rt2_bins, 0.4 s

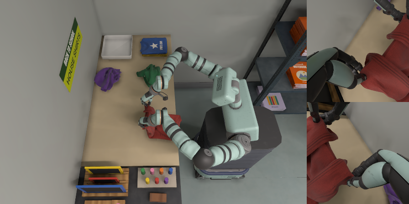R 625 -59 959, -2 -1 -100, 97 26 -2, 1, tips 14 29 106, 17 43 106, 7 42 107. L 632 84 959, -1 1 -100, -97 26 1, 0, tips 15 -36 103, 19 -48 105, 4 -46 104. Base. Camera 572 628 2129, 1 -52 -86, -100 0 -1

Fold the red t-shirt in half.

0 90 133 105 128 137 128 255 128 128 128 128 128 128 128 128 128 93 132 105 128 137 128 255 128 128 128 128 128 128 128 128 128 128 128 128
